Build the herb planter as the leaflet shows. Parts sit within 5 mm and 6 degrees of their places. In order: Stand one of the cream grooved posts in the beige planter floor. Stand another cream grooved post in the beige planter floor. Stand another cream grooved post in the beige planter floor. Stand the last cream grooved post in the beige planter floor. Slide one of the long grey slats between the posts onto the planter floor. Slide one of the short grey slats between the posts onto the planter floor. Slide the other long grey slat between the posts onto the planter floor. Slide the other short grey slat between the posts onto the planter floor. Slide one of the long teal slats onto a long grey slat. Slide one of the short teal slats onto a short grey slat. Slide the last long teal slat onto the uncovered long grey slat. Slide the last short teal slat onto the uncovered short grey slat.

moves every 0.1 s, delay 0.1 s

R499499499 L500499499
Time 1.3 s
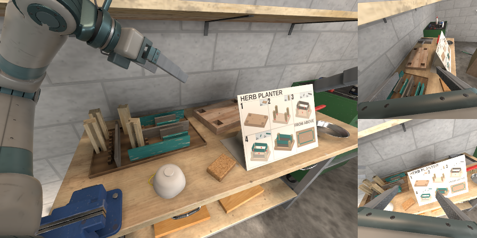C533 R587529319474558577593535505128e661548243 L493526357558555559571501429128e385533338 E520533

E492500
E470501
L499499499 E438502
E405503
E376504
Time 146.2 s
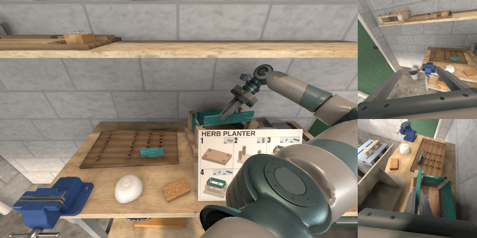C535 R553598392440579488480500598011e632560325 L393524216465555576591502540128e380544114 E451535

R500513499
R500518499
R500523499
R501527499
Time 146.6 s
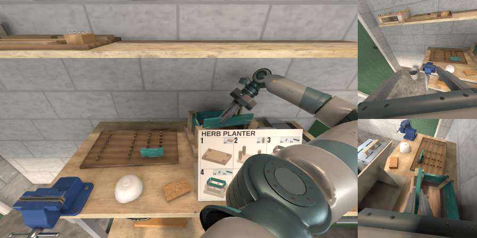C535 R553604392439579488480500598011e633560325 L393524216465555576591502540128e380544114 E451535

R501527499e501508497
R501524499e501508497
R500518499e500506499
R500513499e500501500
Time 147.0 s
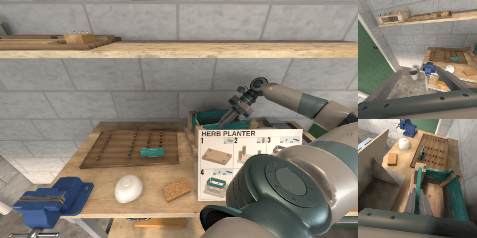C535 R553613391439579488480500598011e633563324 L393524216465555576591502540128e380544114 E451535

Re501500499
R500502499
hold
hold
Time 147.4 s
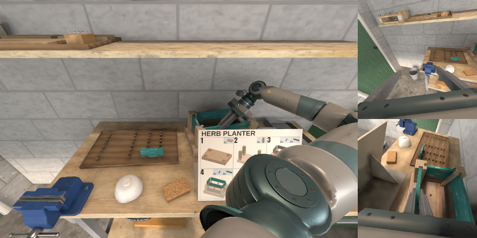C535 R553615392439579488480500598011e633563324 L393524216465555576591502540128e380544114 E451535

R500500499500500500523
hold
hold
hold
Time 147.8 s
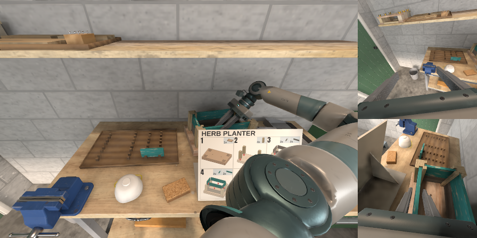C535 R553616391439579488480500598034e633563324 L393524216465555576591502540128e380544114 E451535

R500495499
R500489499
R500481499
R500473499
R496470497
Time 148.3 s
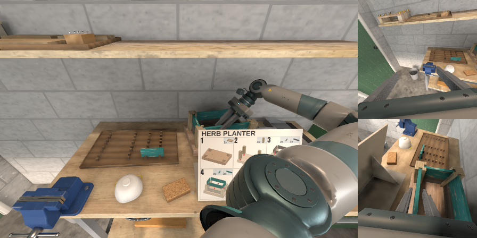C535 R553612392439579488480500598034e633562324 L393524216465555576591502540128e380544114 E451535

R489473494
R476477489500501500500
R461479485e496500508
R449482482500502500500
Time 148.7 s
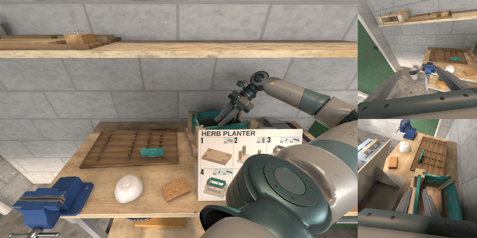C535 R548602389440579489481500598034e632560326 L393524216465555576591502540128e379544114 E451535

R442485481500502501500
R439490481500503501500
R437494483500503501500
R437498485500503501500
